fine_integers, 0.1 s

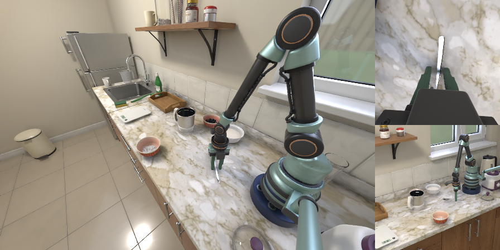R 238 63 14, -5 -1 -100, 62 79 -4, 25. Camera 47 403 523, 62 -52 -58, -65 -76 0
23765,6311,1367,-10154,-29311,411,2523

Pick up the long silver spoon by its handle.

23690,6382,1152,-10193,-29446,347,2523
